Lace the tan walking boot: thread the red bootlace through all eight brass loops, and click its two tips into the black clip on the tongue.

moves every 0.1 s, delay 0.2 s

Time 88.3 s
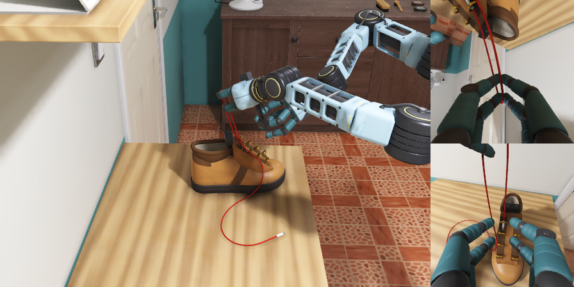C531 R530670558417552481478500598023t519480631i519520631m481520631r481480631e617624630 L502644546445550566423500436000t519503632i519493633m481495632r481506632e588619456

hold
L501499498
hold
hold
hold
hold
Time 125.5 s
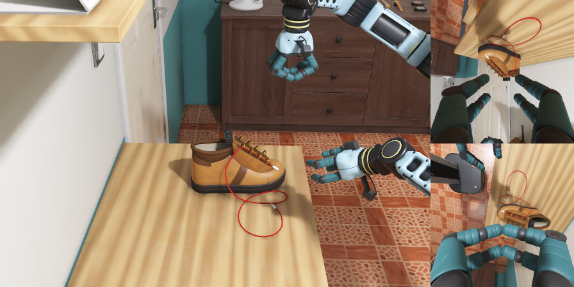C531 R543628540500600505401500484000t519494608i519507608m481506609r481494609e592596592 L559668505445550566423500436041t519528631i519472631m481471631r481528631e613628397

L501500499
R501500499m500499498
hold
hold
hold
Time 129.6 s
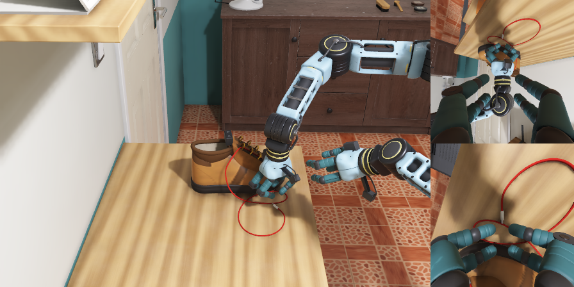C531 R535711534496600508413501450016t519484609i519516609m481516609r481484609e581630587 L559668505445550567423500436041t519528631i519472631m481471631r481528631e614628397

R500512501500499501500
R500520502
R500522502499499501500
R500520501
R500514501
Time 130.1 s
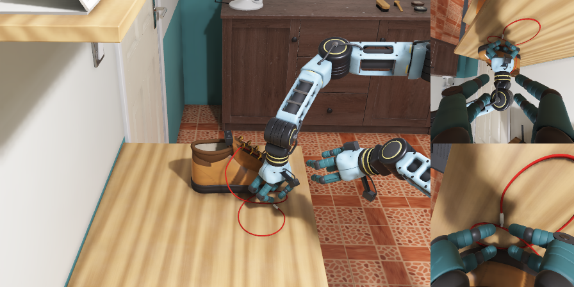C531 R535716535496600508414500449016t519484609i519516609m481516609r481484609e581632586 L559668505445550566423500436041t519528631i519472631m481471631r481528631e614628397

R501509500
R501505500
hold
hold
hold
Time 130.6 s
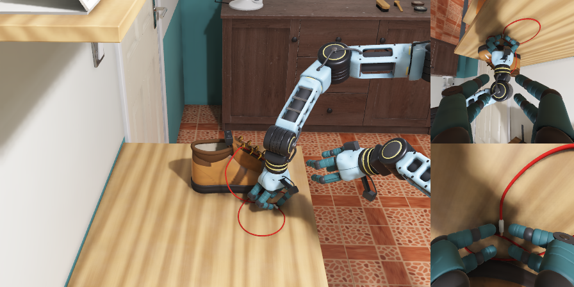C531 R534721535495600507414500449015t519484609i519516609m481516609r481484609e581635586 L559668505445550567423500436041t519528631i519472631m481471631r481528631e614628397

L501500500
Rt500504501i500495501m500495500r500505500
hold
R501501501t500504501m500495500r500505500
Rt500505500i500495500m500495500r500505500
Rt500505500i500495500m500495500r500505500
Rt500505500i500495500m500495500r500505500
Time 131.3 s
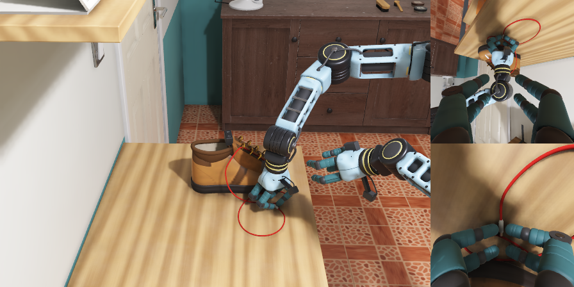C531 R534721535495600507414499449007t519488609i519512609m481512609r481488609e581635586 L559668505445550567423500436041t519528631i519472631m481471631r481528631e614628397

Rt500499501i500501501m500495500r500505500
Rt500501499i500498498m500498498r500502498
Ri500497498m500498497r500502497
Rt500503499i500495498m500497497r500503497
hold
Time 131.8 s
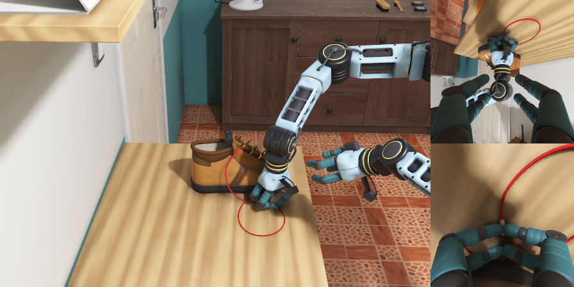C531 R534721535495600507414499449000t519492609i519508609m481507610r481493610e581635586 L559668505445550567423500436041t519528631i519472631m481471631r481528631e614628397

hold
R501499500i500497498
R501498500
R501496500
R501493501
R501490501
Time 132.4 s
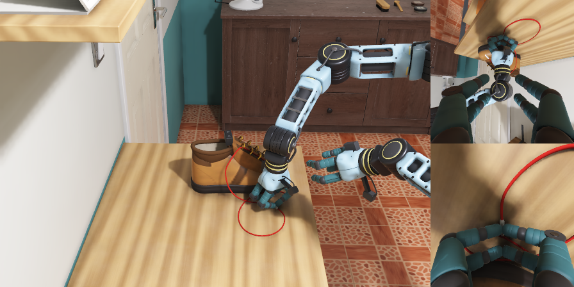C531 R534721535495600507414499449000t519493609i519507608m481506608r481494608e581635586 L559668505445550567423500436041t519528631i519472631m481471631r481528631e614628397

R502486501t500503498i500496498m500496497r500504497
R502483500i500495498m500495497r500505497
R502479501i500495497
R502475501t500504497i500494496m500494496r500506496
R502472501499500499500i500493495
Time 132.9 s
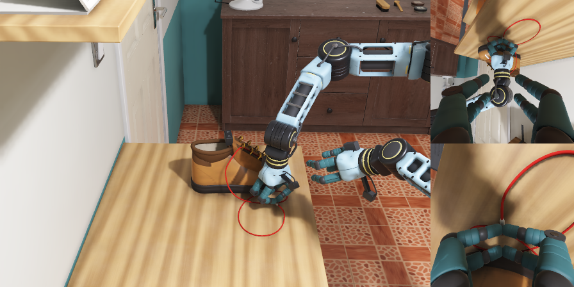C531 R534717535495600507414499449000t519493609i519507608m481506608r481494608e581633587 L559668505445550567423500436041t519528631i519472631m481471631r481528631e614628397

R502470501t500505496m500493495r500507495
R502469501499500499500i500492494r500508495
R503469502499500499500
R503469502
R503467502499501499500
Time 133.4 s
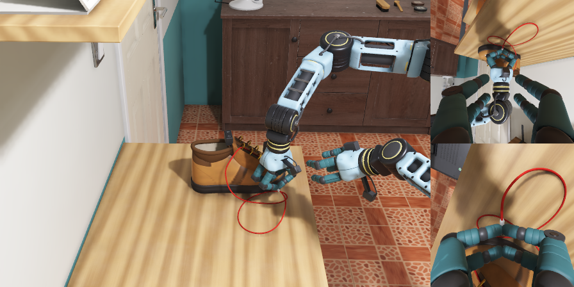C531 R535706535496600506414499449000t519493608i519507609m481506608r481494608e582627590 L559668505445550567423500436041t519528631i519472631m481471631r481528631e614628397

R504465502499503499500
R504462502499504499500e503482503
R505461503500505499500
R505460503500506500500
R506459503500507500500i500493495m500492494
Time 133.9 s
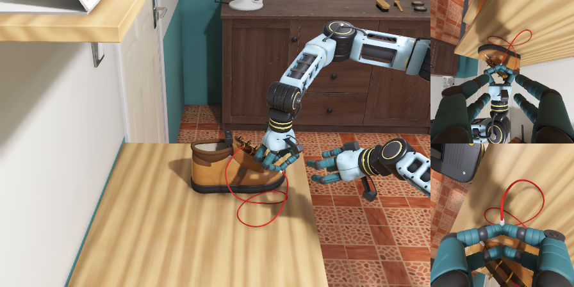C531 R536689536497600504413499451000t519493608i519507609m481506608r481495608e584621594 L559668505445550567423500436041t519528631i519472631m481471631r481528631e614628397

R506459503500507500500
R505458502501507499500
R505458503501507499500
R505458502500507499500
R506459503500507500500
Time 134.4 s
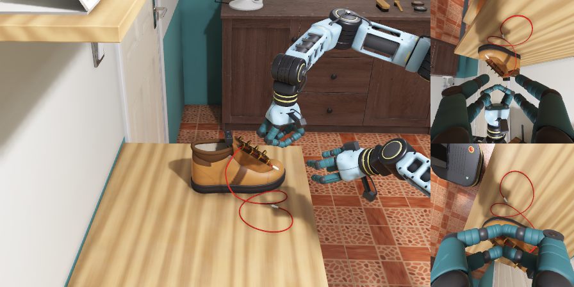C531 R538671537497600504408499460000t519494607i519505608m481506608r481495608e586613596 L559668505445550567423500436041t519528631i519472631m481471631r481528631e614628397

R505459503500506500500t500502500i500497499m500496498r500503498
R505459503500506500500t500499500i500500499m500499499r500500499e505482496
R505458503500507500500t500499500i500500499
R506458503501507500500m500499499
R506459503501507500500i500499499
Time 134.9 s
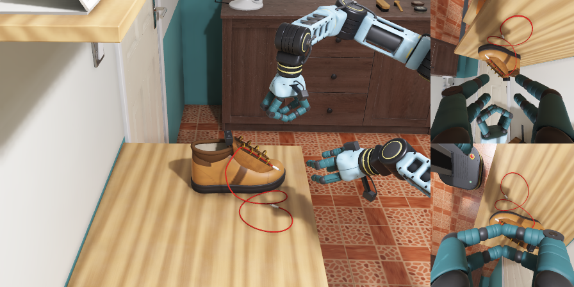C531 R540653538498600504405499469000t519494608i519506609m481506609r481494609e589606596 L559668505445550567423500436041t519528631i519472631m481471631r481528631e614628397

R506460502501506500500t500501500m500499499
R505462502500506499500
R504467502500505500500
R504475502500504500500
R503484501
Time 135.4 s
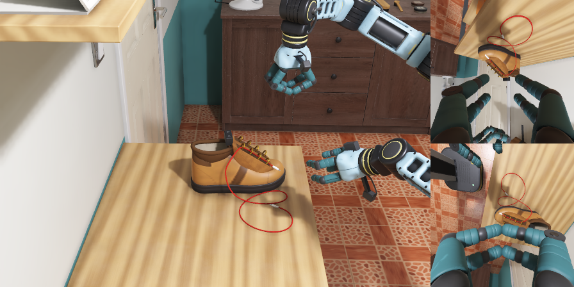C531 R542635539498600505402499479000t519493608i519507608m481506609r481493609e591599593 L559668505445550567423500436041t519528631i519472631m481471631r481528631e614628397

R502492501
R501497501500501500500
R501499501i500498499
hold
hold
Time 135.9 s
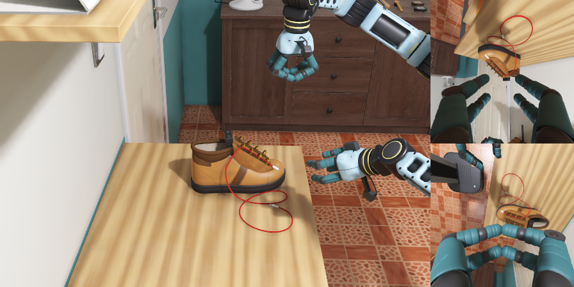C531 R543628540499600505401499483000t519493608i519507608m481506609r481493608e592596592 L559668505445550567423500436041t519528631i519472631m481471631r481528631e614628397

Rt500501499
hold
R501504500500499500500t500499500i500501500m500502500r500499500 L500501498
R500510499500497500500t500494500i500506500m500507500r500493500 L498502494
R499522498501494500500t500491501i500509501m500510501r500490501 L495504486
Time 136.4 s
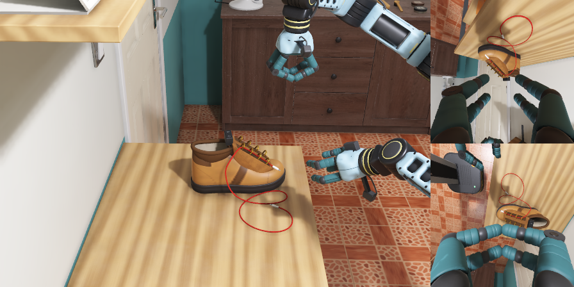C531 R543628540499600505401499484000t519493608i519506608m481506609r481493608e592596592 L559668505445550567423500436041t519528631i519472631m481471631r481528631e614628397

R497533498501492501500i500508501e496510504 L492506480
R496544497501490501500m500505500r500495500 L489508473
R496549497501488501500 L487510469e516494491
R496553496501487501500m500500499r500500499 L486511467e516492491
R495554496501486501500 L486511467e514491493
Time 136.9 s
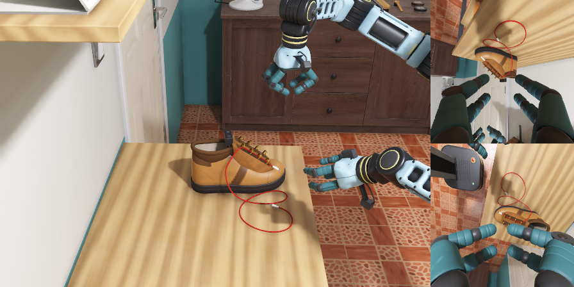C531 R541639539498600506403499475014t519484609i519515609m481516609r481484609e590600593 L556670499445550567423500436041t519528631i519472631m481471631r481528631e618628394

R495555496500486501500 L487510469e511490495
R495554497500486501500 L488508473
R495554497501487501500r500500501 L492505480
R495554497501487501500m500500501 L495504487
R495554496501487501500
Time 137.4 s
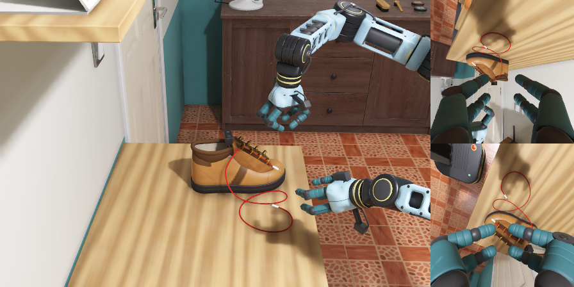C531 R538663537495600507410499455015t519484609i519516609m481516609r481484609e587609595 L549675484445550567423500436041t519528631i519472631m481471631r481528631e624624390

R495554497500487501500 L499501498
R495554497501486501500 L501500500
R495554497501486501500
R495553496501487502500e494521488
R496550497500488502500
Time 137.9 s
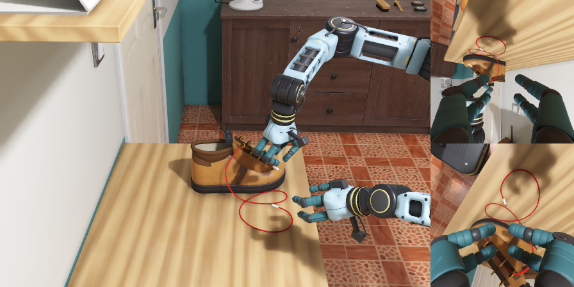C531 R536687535494599508421500438015t519484609i519516609m481516609r481484609e584620592 L547676481445550567423500436041t519528631i519472631m481471631r481528631e625622390

R496542497500490502500
R497532498500492501500
R498519499500495501500
R500510500
hold
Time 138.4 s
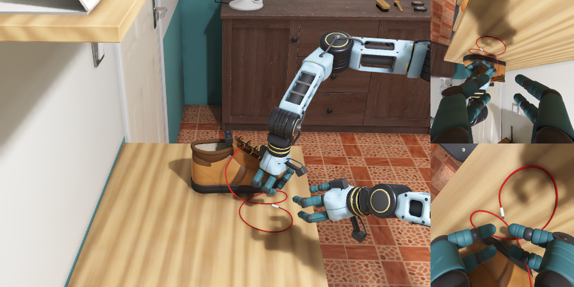C531 R533707534491599508432500426015t519484609i519516609m481516609r481484609e582628588 L547676481445550566423500436041t519528631i519472631m481471631r481528631e625622390

hold
hold
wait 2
L501499502
hold
hold
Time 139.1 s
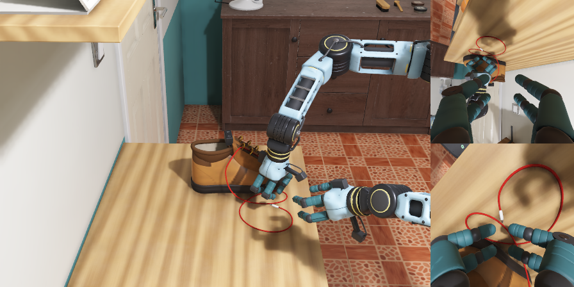C531 R533711534490599508435499424015t519484609i519516609m481516609r481484609e581630587 L547676481445550566423500436041t519528631i519472631m481471631r481528631e625622390

hold
R500505501501499501500i500499499m500499499r500501499
R500512501t500502499i500496498m500496498r500504498
R499519501502499501500t500501500i500499500m500499500r500501500 L501500501
R499521501502500502500t500502499i500497499m500497499r500503499
R500519501t500501501i500500501m500500501r500500501
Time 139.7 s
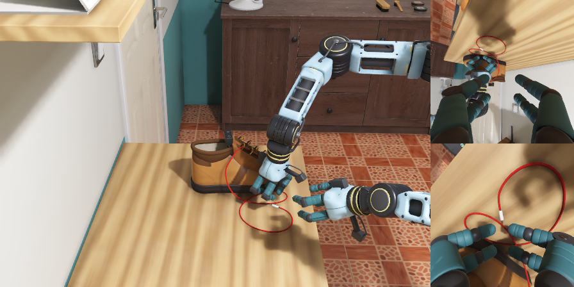C531 R533712534490599508435500424015t519484609i519516609m481516609r481484609e581631587 L547676481445550566423500436041t519528631i519472631m481471631r481528631e625622390

R501513500t500501500
R501508501
R501505501
hold
Ri500501500
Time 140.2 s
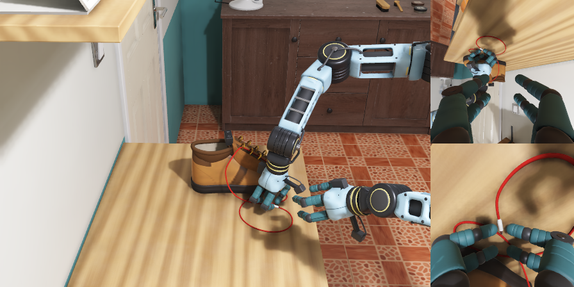C531 R532720534488599510435500424011t519486609i519514609m481514609r481486609e581634585 L547676481445550566423500436041t519528631i519472631m481471631r481528631e625622390

hold
Rt500499501
Ri500501501
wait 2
Rt500504501i500496501m500495500r500505500
hold
Rt500505501i500496501m500495500r500505500
Rt500505501i500495501m500495500r500505500
Rt500505500i500495500m500495500r500505500
